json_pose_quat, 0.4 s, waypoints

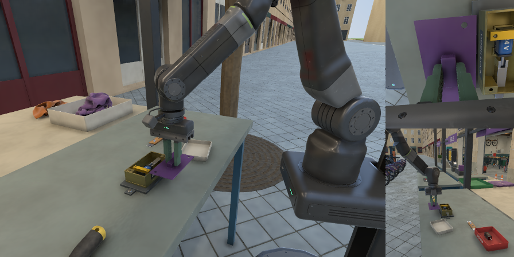R 515 101 78, 0 0 -100, 96 -27 0, 17. Base. Camera 364 643 404, 16 -91 -38, -99 -17 0
{"arm": {"position": [0.515, 0.101, 0.078], "rotation": [0.000, -0.796, -0.605, -0.001], "gripper": 0.017}, "base": [0.000, 0.000, 0.000]}

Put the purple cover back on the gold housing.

{"arm": {"position": [0.581, 0.085, 0.109], "gripper": 0.000}}
